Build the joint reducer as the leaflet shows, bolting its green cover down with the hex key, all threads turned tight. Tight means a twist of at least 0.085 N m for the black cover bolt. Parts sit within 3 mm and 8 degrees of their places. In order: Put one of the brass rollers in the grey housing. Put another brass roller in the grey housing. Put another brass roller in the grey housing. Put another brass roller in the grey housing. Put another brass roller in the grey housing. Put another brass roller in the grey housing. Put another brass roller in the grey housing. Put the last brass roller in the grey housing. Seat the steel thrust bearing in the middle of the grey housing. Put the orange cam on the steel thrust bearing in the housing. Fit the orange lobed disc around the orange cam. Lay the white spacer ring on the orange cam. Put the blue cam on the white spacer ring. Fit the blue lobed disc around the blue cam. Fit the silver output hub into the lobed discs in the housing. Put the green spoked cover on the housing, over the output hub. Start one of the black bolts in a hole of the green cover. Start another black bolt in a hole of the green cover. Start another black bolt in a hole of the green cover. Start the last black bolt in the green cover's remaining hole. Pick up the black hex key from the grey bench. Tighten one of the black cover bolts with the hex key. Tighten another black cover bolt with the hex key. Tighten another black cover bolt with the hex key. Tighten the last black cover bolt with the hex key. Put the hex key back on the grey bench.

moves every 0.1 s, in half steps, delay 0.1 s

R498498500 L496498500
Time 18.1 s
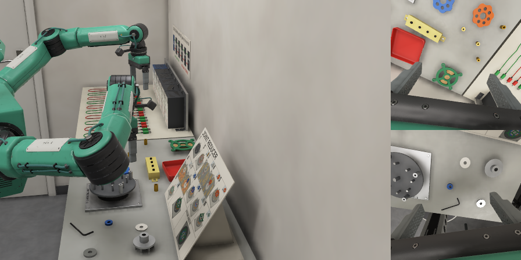C522 R445647564501600500552500415110e447607472 L442628695500600500448500585110e350587710

R498496500 L496496500
R496488500e502490504 L498488500e506492499
R496478500e502478504 L498478500e506482499
R496468500e502468502 L496470500e504472500
R498460500e502462502 L496462500e504464500
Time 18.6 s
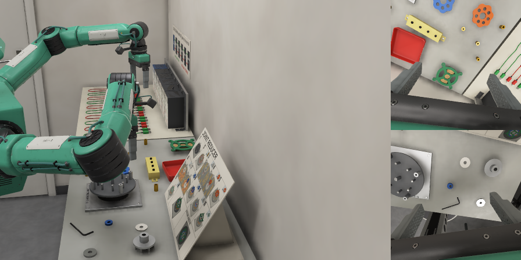C522 R445644564500600500552500415110e447603472 L442625695500600500448500585110e350583710

R498452500e502456504 L496452500e504458498
R498444500e500452504 L496444500e506454495
R496446500e500454504 L496446500e506458495
R496452500e502458504 L498452500e506462497
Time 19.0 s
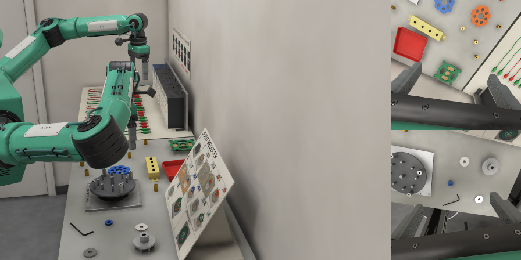C522 R445635564501600500552500415110e447596472 L441616696500600500448500585110e350575710

R498456500e502460504 L498456500e506462499
R498458500e502458502 L498458500e506460499
R496456500e502456502 L496456498e504458498
R496458498e502458502 L496458498e504460498
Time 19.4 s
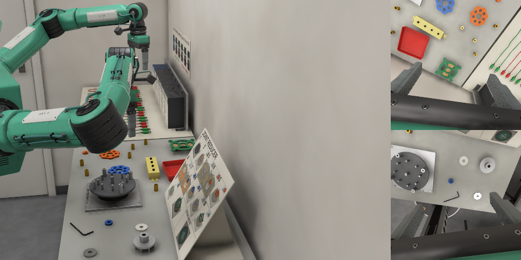C522 R445625564501600500552500415110e447586472 L442606696500600500448500585110e350566710

R496454500e502458504 L496456500e506460497
R498456500e502458504 L498458500e506462499
R498456500e502456504 L498456500e506460499
R498456500e502456502 L496454500e504458500
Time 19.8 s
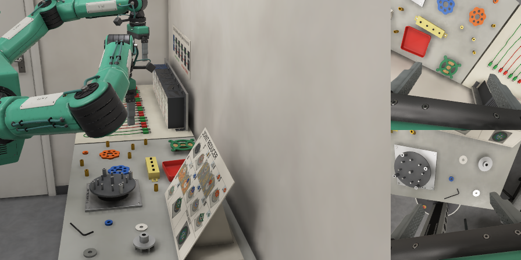C522 R445616564501600500552500415110e447577472 L442597695500600500448500585110e350557710

R496454500e502454504 L496454500e504458500
R496454500e502454504 L496454500e504458500
R496452500e502454504 L496454500e506458497
R496454500e502456504 L496454500e506458497
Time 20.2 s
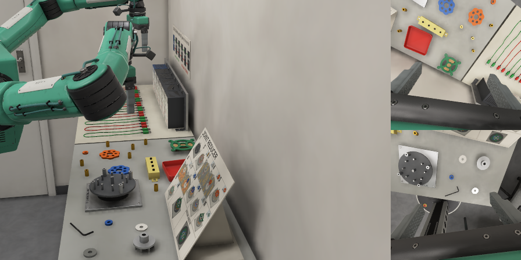C522 R445607564501600500552500415110e447568472 L442588695500600500448500585110e350548710

R496454500e502456504 L496454500e506460497
R498456500e502458504 L496456500e506460497
R498458500e502460504 L496460500e506462499
R496456500e502458504 L498456500e506460497
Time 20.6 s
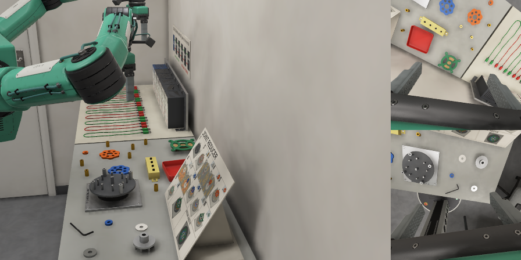C522 R445596564501600500552500415110e447556472 L442578696500600500448500585110e350536710

R496456500e502456504 L498456500e506460497
R496462500e502460502 L496462498e504462500
R496472498e502464502 L496472498e504468502
R496482498e502478502 L496482500e504482502
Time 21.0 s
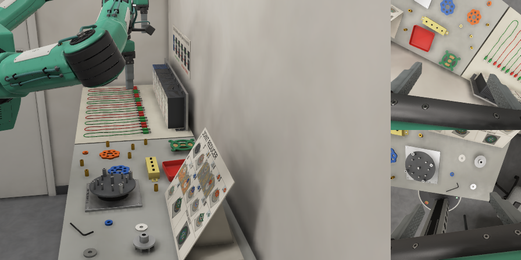C522 R445589564501600500552500415110e447550472 L442570695500600500448500585110e350529710

R498492500
hold
hold
hold
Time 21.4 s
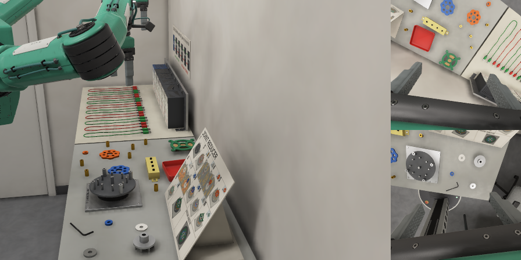C522 R445587564500600500552500415110e447547472 L442568695500600500448500585110e350527710

hold
B500500499
B501502491
B503505477
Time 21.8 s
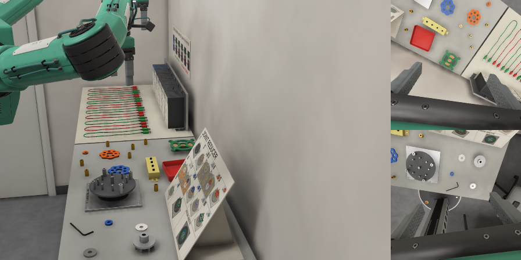C522 R445587564501600500552500415110e447547472 L442568695500600500448500585110e350527710

B506509461
B508512449
B510514438
B511516431
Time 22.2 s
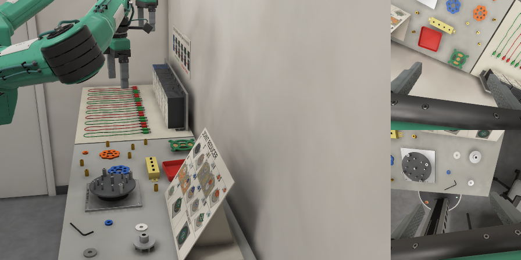C522 R444587555501600500543500410110e436547463 L454568686500600500457500590110e365527710

B512517427
B511516428
B510515432
B509514438
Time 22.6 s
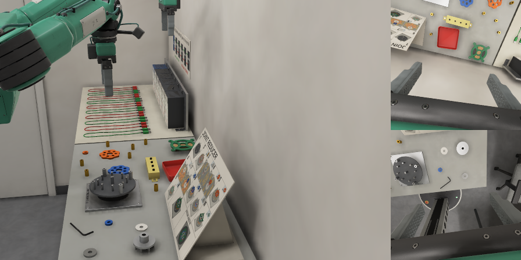C522 R439587538500600500523500403110e412547450 L476568664500600500477500597110e393527706

B508512448
B506508462
B504505478
hold
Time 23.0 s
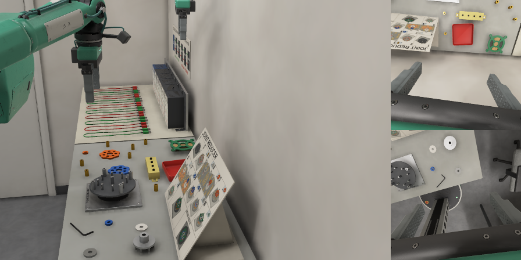C522 R432587526500600500508500400110e392547443 L488568645500600500492500600110e413527700

hold
hold
hold
hold
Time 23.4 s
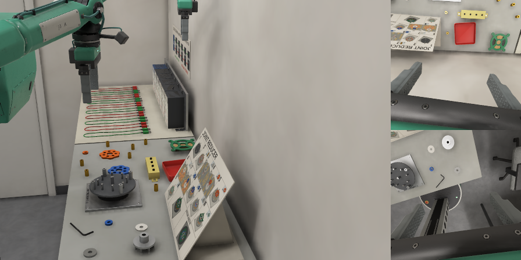C522 R432587525500600500507500400110e390547443 L490568643500600500494500600110e415527699

hold
L483506490
L465516476
L452548463500502500500
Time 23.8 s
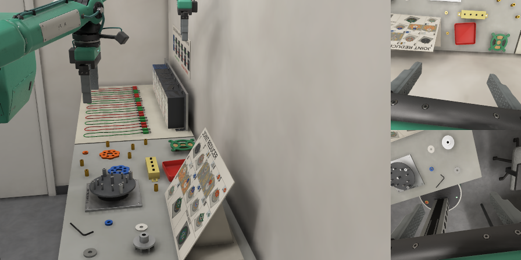C522 R432587525500600500507500400110e390547443 L488569642500600500494500600110e415527700

L447582458
L449610461500504500500e511534513
L456620467498504500460e515538508
L463628472498506500460e519546506
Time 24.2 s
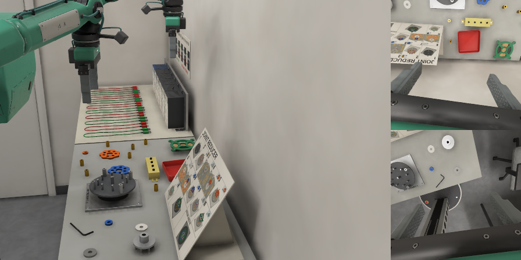C522 R431587525501600500507500400110e390547443 L479585634501600501495499600110e416531702

L467628475498506500460e522548500
L467632477500506500460
L472632481500506500461
L476632483498506500500
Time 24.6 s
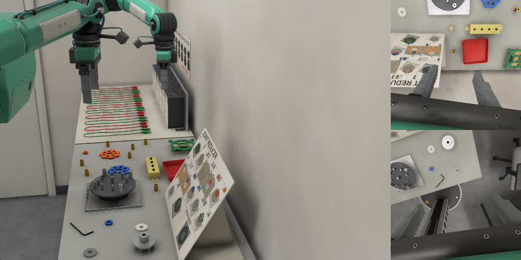C522 R432587525500600500507500400110e390547443 L472613628500600500499500600048e420541703

L478632486498506500500e527564485
L481632488500506500500e528562477
L481632490500508500500e526566477
L483634490
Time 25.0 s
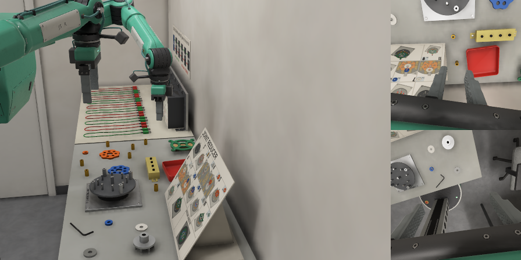C522 R432587525500600500507500400110e390547443 L468642624500600500504500600030e425554700

L485634494500506498500
L487634493500506498500
L489632495498506500500
L490630497e511580469
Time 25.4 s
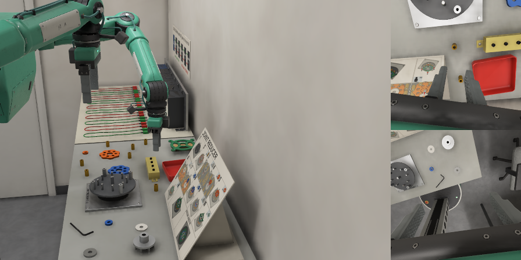C522 R432587525500600500507500400110e390547443 L466671622500600501508499600030e430570695

L492618499500502498500
L494590499500502498500
L496560498
L498530502
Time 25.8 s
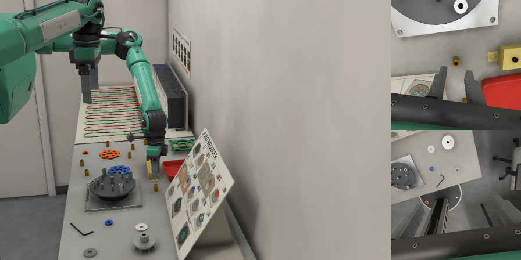C522 R432587525500600500507500400110e390547443 L464696621499600500511500599030e431586689

hold
hold
hold
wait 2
L496496502
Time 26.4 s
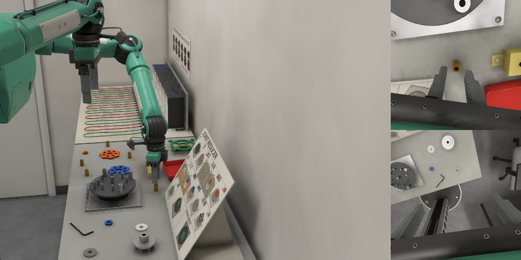C522 R432587525500600500507500400110e390547443 L464700621500600500511500599030e431589688

hold
hold
hold
L500522502
L500544504
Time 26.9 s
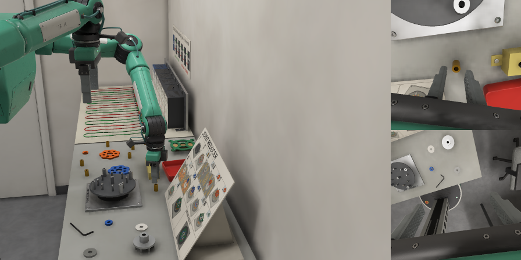C522 R432587525500600500507500400110e390547443 L464700621500600500511500599030e431590687

L498554502
L500544502
L498528502
L496510502
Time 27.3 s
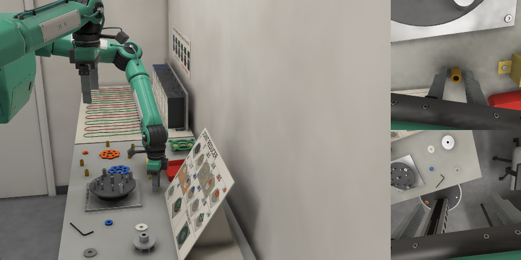C522 R432587525500600500507500400110e390547443 L465711622500600500511500599030e431597685

hold
L496502500
L496502500500500500470
hold
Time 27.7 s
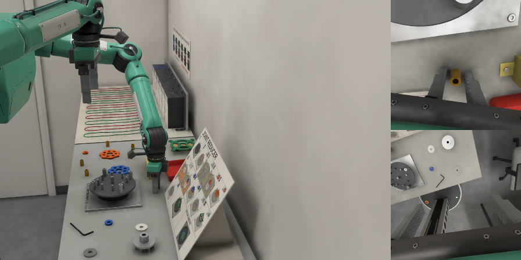C522 R432587525500600500507500400110e390547443 L465711622500600500511500599030e431597685

hold
hold
hold
hold
L496480500
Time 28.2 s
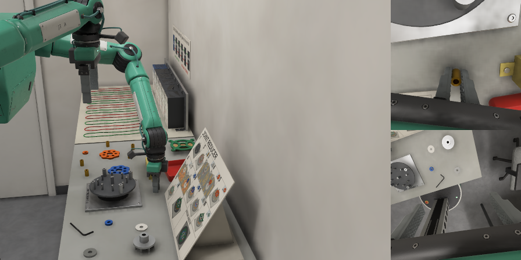C522 R432587525500600500507500400110e390547443 L465711622500600500511500599014e431597685

L494456499
L485426492
L468412483e507440511
L442416466
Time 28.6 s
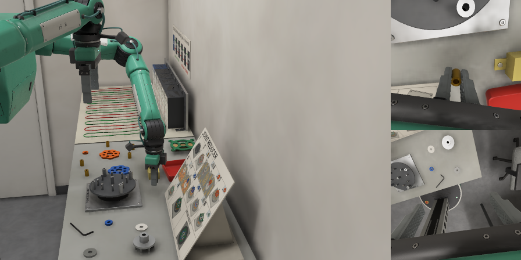C522 R432587525500600500507500400110e390547443 L463700620500600500511500599014e431591687

L420432451
L405456440
L403474438
L403488440
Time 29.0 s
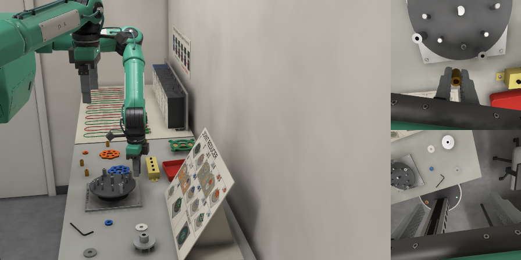C522 R432587525500600500507500400110e390547443 L446688609500600500511500599014e433581686

L411494445
L431500459e510508461
L453504473
L477504489
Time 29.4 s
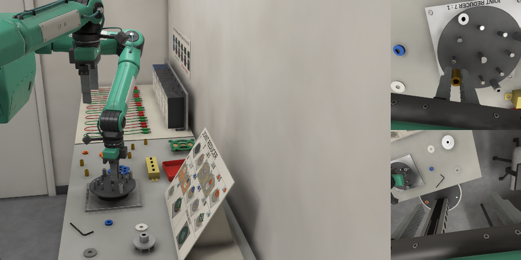C522 R432587525500600500507500400110e390547443 L429687599500600500511500599014e435583677

hold
L498498502
hold
hold
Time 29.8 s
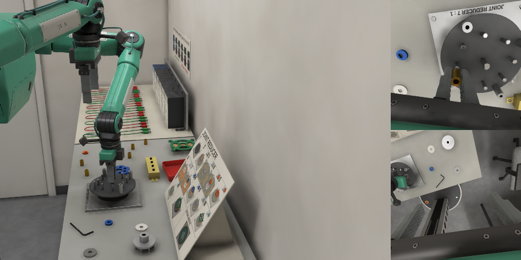C522 R432587525500600500507500400110e391547443 L428688598500600500511500599014e436583675

L498504502
L499510506
L499514506
L498514504
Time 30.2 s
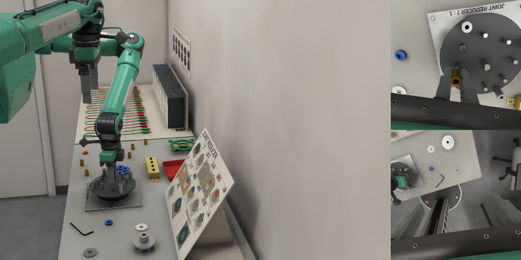C522 R432587525500600500507500400110e390547443 L428690598500600500511500599014e436584675

L498512502
L498508500
L498508500
L498508502
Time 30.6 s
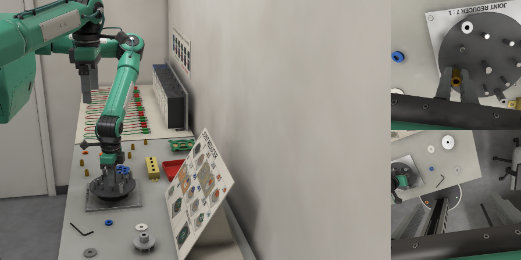C522 R432587525500600500507500400110e390547443 L428692598500600500511500599014e435586675

L498504502
hold
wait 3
L496500502
hold
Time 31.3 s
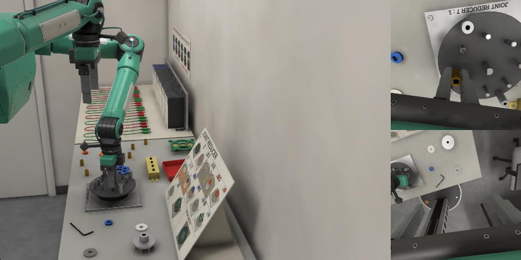C522 R432587525500600500507500400110e391547443 L428693598500600500511500599014e435587675

hold
hold
L498506500
L498516500
L498520502
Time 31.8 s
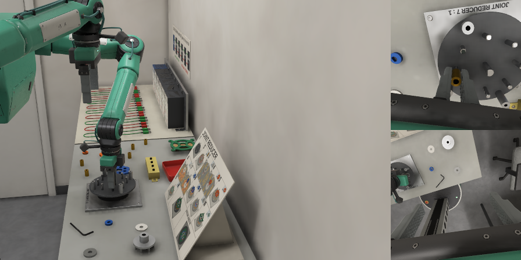C522 R432587525500600500507500400110e391547443 L428695598500600500511500599014e435588675

L498520502
L498516502
L496510500
hold
